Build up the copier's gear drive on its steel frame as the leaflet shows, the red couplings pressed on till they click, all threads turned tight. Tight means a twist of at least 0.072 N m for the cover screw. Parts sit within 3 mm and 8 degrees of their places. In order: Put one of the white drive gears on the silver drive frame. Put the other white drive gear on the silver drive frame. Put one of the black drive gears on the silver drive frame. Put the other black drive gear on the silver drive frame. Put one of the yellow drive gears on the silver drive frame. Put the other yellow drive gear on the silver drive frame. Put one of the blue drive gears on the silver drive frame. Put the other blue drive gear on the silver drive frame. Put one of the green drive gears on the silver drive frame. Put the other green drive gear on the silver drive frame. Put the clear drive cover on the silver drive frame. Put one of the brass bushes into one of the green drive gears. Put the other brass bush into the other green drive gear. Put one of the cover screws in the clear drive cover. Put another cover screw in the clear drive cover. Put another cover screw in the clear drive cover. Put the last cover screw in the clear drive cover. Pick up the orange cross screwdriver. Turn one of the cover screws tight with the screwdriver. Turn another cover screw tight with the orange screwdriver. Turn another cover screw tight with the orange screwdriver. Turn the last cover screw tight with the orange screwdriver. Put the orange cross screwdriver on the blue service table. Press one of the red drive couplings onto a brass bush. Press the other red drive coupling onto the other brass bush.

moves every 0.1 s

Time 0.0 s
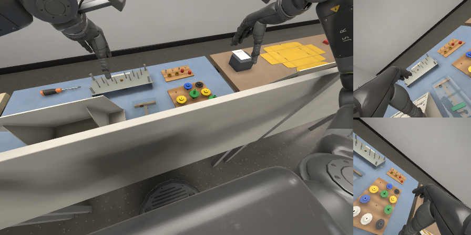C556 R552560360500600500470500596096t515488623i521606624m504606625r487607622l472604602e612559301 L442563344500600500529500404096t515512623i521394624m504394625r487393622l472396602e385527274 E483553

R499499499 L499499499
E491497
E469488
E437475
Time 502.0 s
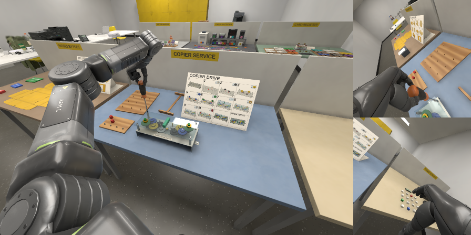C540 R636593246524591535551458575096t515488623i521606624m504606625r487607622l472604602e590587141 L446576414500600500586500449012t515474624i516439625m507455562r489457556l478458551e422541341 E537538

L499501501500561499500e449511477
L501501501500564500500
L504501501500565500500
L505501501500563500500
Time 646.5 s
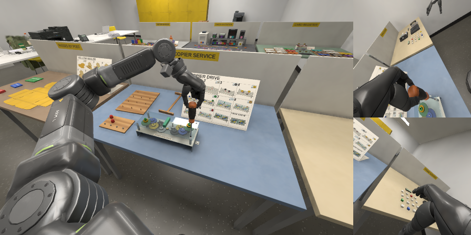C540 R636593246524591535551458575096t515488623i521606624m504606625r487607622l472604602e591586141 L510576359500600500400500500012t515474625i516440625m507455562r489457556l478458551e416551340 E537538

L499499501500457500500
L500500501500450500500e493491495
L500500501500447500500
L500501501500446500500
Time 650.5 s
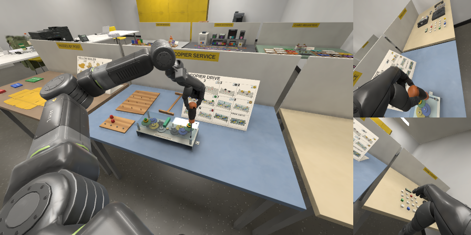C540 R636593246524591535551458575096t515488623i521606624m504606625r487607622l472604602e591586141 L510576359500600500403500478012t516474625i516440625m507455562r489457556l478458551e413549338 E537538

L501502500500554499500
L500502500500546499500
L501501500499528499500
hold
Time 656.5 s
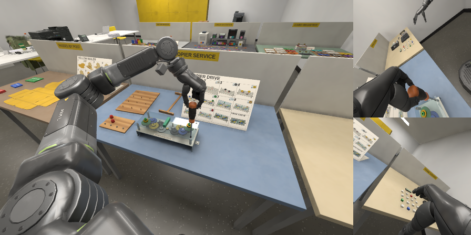C540 R636593246524591535551458575096t515488623i521606624m504606625r487607622l472604602e591586141 L510576359501600500404500527012t515474624i516440625m507455562r489457556l478458551e420551341 E537538

L500497501500491500500
L500498501500485500500
L499499501500474500500
L499499500500465500500
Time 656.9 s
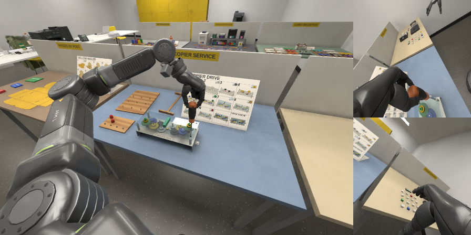C540 R636593246524591535551458575096t515488623i521606624m504606625r487607622l472604602e591586141 L510576359500600500400500500012t515474624i516440625m507455562r489457556l478458551e416550340 E537538

L499500500500456500500
L499500501499451500500
L499500501499447500500e503490500
L500501502500445500500
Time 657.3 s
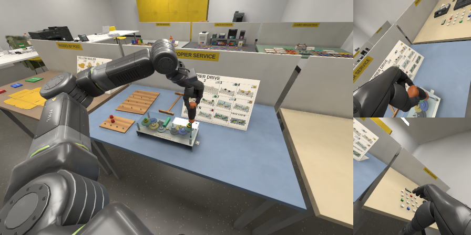C540 R636593246524591535551458575096t515488623i521606624m504606625r487607622l472604602e591586141 L510576359500600500423500436012t515475624i516440625m507455562r489457556l478458551e414548338 E537538

L500501501500444500500
L500502501500441500500e537482513
L499502501500457501500
L500502501500501501500
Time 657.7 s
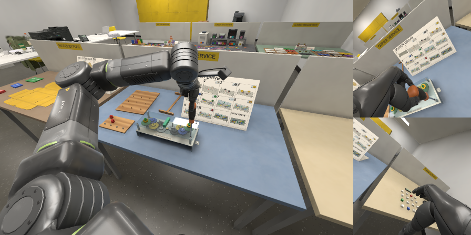C540 R636593246524591535551458575096t515488623i521606624m504606625r487607622l472604602e590586141 L509576359501600501477501403012t515474624i516440625m507455562r489457556l478458551e425542342 E537538

L500502501499540501500
L499502501500555500500
L499501500500557500500
L500501500500555500500
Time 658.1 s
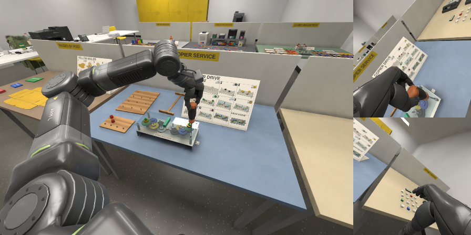C540 R636592246524591535551457575096t515488623i521606624m504606625r487607622l472604602e591586141 L510576359499600500418500443012t515475624i516440625m507455562r489457556l478458551e415548339 E537538

L502501501499554499500e494508499
L502501501499554499500
L501501500499555499500
L500501499500546499500
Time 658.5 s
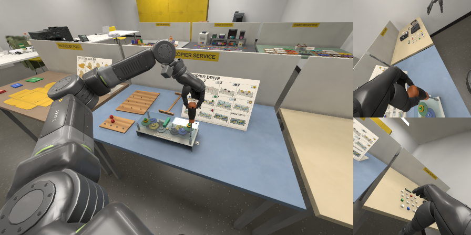C540 R636593246524591535551458575096t515488623i521606624m504606625r487607622l472604602e591586141 L510577359500600500401500514012t515474624i516440625m507455562r489457556l478458551e416551340 E537538

L501501500500528499500
hold
L500501500499502500500
hold
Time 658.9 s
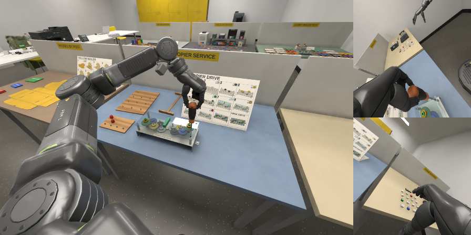C540 R636593246524591535551458575096t515488623i521606624m504606625r487607622l472604602e591586141 L510577359500600500404500529012t515474624i516440625m507455562r489457556l478458551e420551342 E537538

hold
L500499501500499500500e498496499
L500497501500496500500
L500497501500491500500
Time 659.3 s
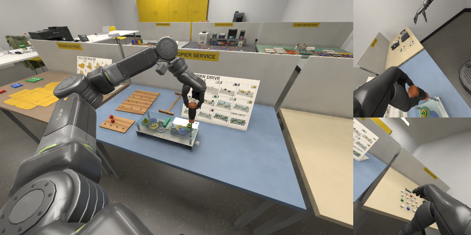C540 R636593246524591535551458575096t515488623i521606624m504606625r487607622l472604602e591586141 L510576359500600500403500526012t515474624i516440625m507455562r489457556l478458551e419550341 E537538

L500498501500486500500
L499499501500476500500
L499499501500467500500
L499499501500458500500
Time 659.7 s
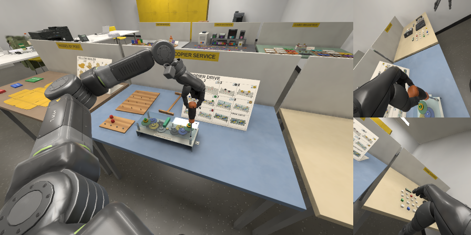C540 R636593246524591535551458575096t515488623i521606624m504606625r487607622l472604602e591586141 L510576359500600500401500489012t515474624i516440625m507455562r489457556l478458551e415550339 E537538

L499500501500452500500
L500501501500448500500e500491499
L500501501500446500500
L500501501500445500500
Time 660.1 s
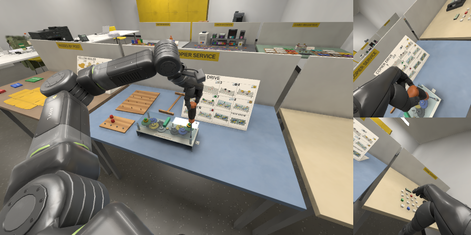C540 R636593246524591535551458575096t515488623i521606624m504606625r487607622l472604602e591586141 L510576359500600500433500425012t515474624i516440625m507455562r489457556l478458551e415546339 E537538

L499502501499442500500e535483512
L499502501500450500500
L500502501500491501500
L501501501499533501500
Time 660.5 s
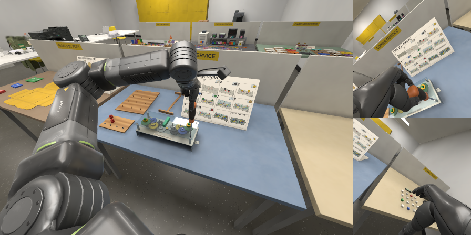C540 R635592246524591535551458575096t515488623i521606624m504606625r487607622l472604602e590586141 L509576359500600500466500406012t515474624i516440625m507455562r489457556l478458551e424542342 E537538

L499501501499553500500
L498501500500556499500e471513488
L500501500500556499500
L501501500500555499500
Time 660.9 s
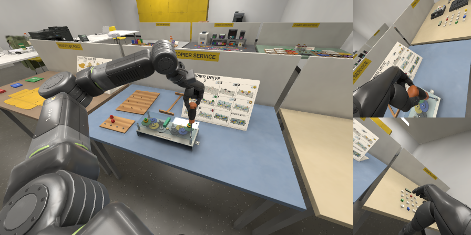C540 R636593246524590535551457575096t515488623i521606624m504606625r487607622l472604602e591586141 L510577359500600500410500456012t515474624i516440625m507455562r489457556l478458551e414548338 E537538

L502501501500554499500
L502501500500554500500
L501501500499550499500
L501501500499532499500
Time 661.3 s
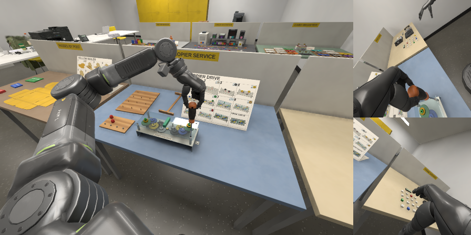C540 R636593246524591535551458575096t515488623i521606624m504606625r487607622l472604602e591586141 L510577359500600500403500524012t516474624i516440625m507455562r489457556l478458551e418551341 E537538

L500501501499513499500
hold
hold
L500500500
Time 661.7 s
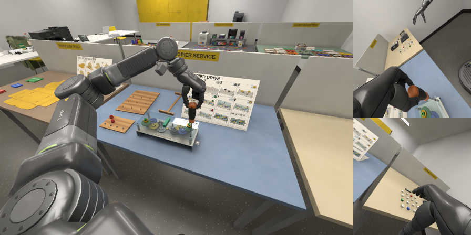C540 R636593246524591535551458575096t515488623i521606624m504606625r487607622l472604602e591586141 L510577359501600500404501529012t516474624i516440625m507455562r489457556l478458551e420551341 E537538

L500499501500498500500
L500497501500496500500
L500497501500491500500
L500498500500484500500
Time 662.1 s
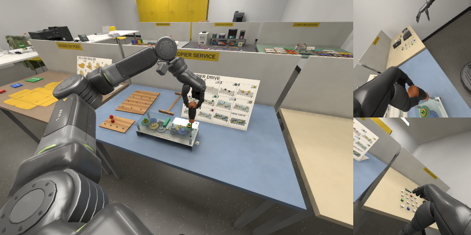C540 R636593246524591535551458575096t515488623i521606624m504606625r487607622l472604602e591586141 L510576359500600500402500520012t515474624i516439625m507455562r489457556l478458551e419551341 E537538

L500499500500474500500
L499499501500465500500
L499499501500456500500
L499500501500451500500
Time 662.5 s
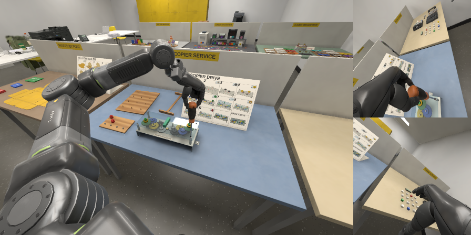C540 R636593246524591535551458575096t515488623i521606624m504606625r487607622l472604602e591586141 L510576359500600500405500468012t515474624i516440625m507455562r489457556l478458551e414550338 E537538

L500500501500448500500
L500501501499446500500
L500501501499444500500t500489497
L499502501500441500500e537484513
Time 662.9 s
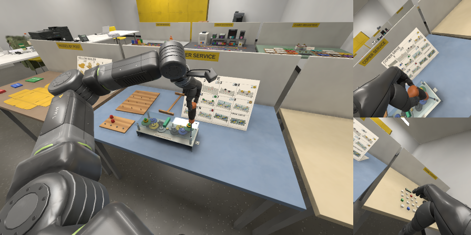C540 R636593246524591535551458575096t515488623i521606624m504606625r487607622l472604602e591586141 L510576359501600500453500412012t515474624i516439625m507455562r489457556l478458551e419547341 E537538

L499502501500457501500
L500502501500500501500
L501501501499539501500
L498501501500556500500
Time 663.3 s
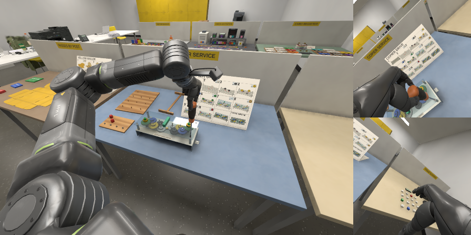C540 R635592246524591535551458575096t515488623i521606624m504606625r487607622l472604602e590586141 L509576359500600500446500416012t515474624i515439625m507455562r489457556l478458551e420545341 E537538

L498501500500556500500e472511488
L500501500500556500500
L502501500499554500500
L502501500499554499500
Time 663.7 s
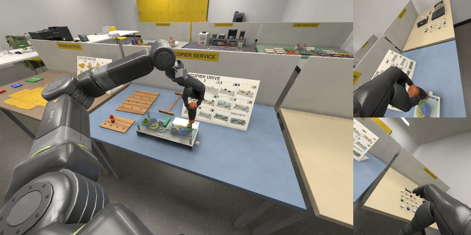C540 R636593246524591535551458575096t515488623i521606624m504606625r487607622l472604602e591586141 L510576359499600500403499477012t518474624i515439625m507455562r489457556l478458551e414550339 E537538

L501501500499554499500
L501501500499547499500t496489498
L501501500499528499500
Lt493490497i502510497
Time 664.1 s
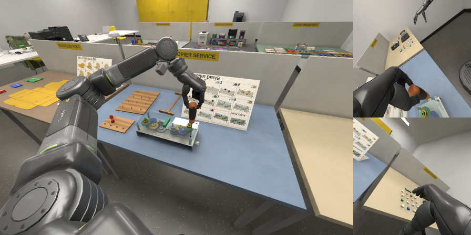C540 R636593246524591535551458575096t515488623i521606624m504606625r487607622l472604602e590586141 L510576359501600500404501529011t520473624i515438625m507455562r489457556l478458551e420552341 E537538

hold
Lt492491497
L500501500500500500500
L500501501500491500500
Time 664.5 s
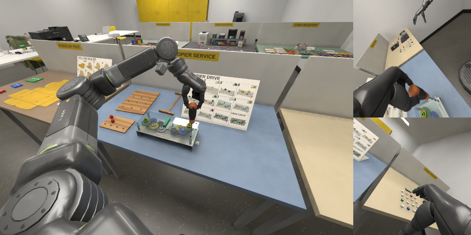C540 R636593246524591535551458575096t515488623i521606624m504606625r487607622l472604602e591586141 L510577359501600500404501528011t520473624i515438625m507455562r489457556l478458551e420552342 E537538

L499501501500480501500e487495494
L499500501500473501500
L499499501500473500500
L499499501500478500500
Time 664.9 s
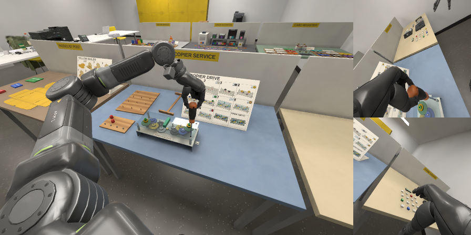C540 R636593246524591535551458575096t515488623i521606624m504606625r487607622l472604602e591586141 L510577359500600500400500493012t513473624i516439625m507455562r489457556l478458551e415551339 E537538

L500498501500485500500
L500498501500489500500
L500498501500491500500
L499498500500491500500
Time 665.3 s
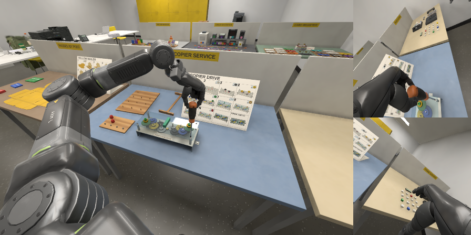C540 R636593246524591535551458575096t515488623i521606624m504606625r487607622l472604602e591586141 L510576359501600500403501477011t512473624i516439625m507455562r489457556l478458551e414550338 E537538

L500498501500492500500t502491498
L500499501
hold
hold
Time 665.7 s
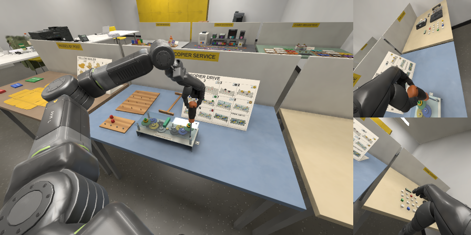C540 R636593246524591535551458575096t515488623i521606624m504606625r487607622l472604602e591586141 L510576359501600500404501472012t512473624i516439625m507455562r489457556l478458551e413550338 E537538

L500494500
L500490499500499500500t503491498
L504491498500494500500
L508497495500489501500
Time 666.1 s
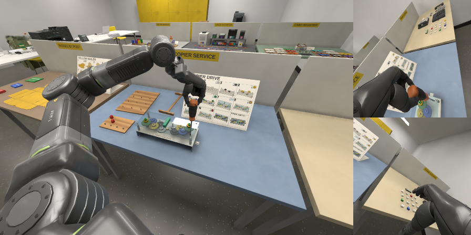C540 R636593246524591535551458575096t515488623i521606624m504606625r487607622l472604602e591586141 L511573358501600500406501466012t514474624i516439625m507455562r489457556l478458551e414549339 E537538

L511506493500485501500
L513512491500483500500
L514515491500481500500e510496504
L515515491500481500500
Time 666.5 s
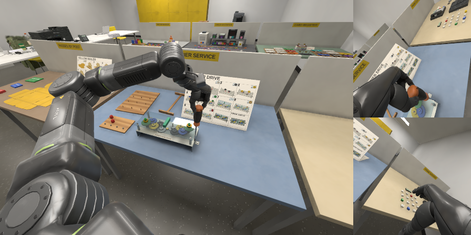C540 R636593246524591535551458575096t515488623i521606624m504606625r487607622l472604602e591586141 L516578355500600500417500444012t514474624i516439625m507455562r489457556l478458551e418548340 E537538

L515515491500481500500
L514516490500481500500
L514517490500481500500t503490498
L514516491500481500500
